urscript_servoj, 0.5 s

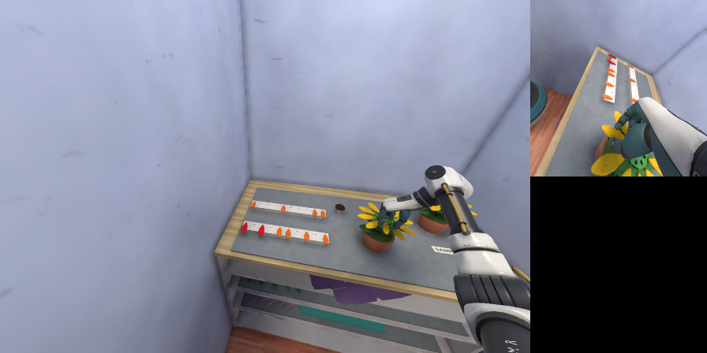R joints 40 55 65 80 -101 -60, 457 -537 183, -6 4 -100, 64 77 0, 6, tips 15 32 125, 15 62 126, 7 44 66, -10 42 59, -21 41 54. Torso joints 393. Base. Head -10 31. Camera 87 -22 678, 84 -14 -53, -17 -99 0
servoj([0.7026, 0.9565, 1.1352, 1.3924, -1.7641, -1.0498])
rq_move(239)
set_thumb([0.015, 0.032, 0.125])
set_index([0.015, 0.062, 0.126])
set_middle([0.007, 0.044, 0.066])
set_ring([-0.010, 0.042, 0.059])
set_little([-0.021, 0.041, 0.054])
set_torso([0.393])
set_base([0.000, 0.000, 0.0000])
set_head([-0.1722, 0.5397])

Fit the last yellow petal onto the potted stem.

servoj([0.6890, 0.9460, 1.1168, 1.3831, -1.7445, -1.0733])
rq_move(255)
set_thumb([0.015, 0.038, 0.123])
set_index([0.016, 0.057, 0.124])
set_middle([0.006, 0.044, 0.066])
set_ring([-0.010, 0.042, 0.058])
set_base([0.000, 0.000, -0.0001])
set_head([-0.1709, 0.5397])
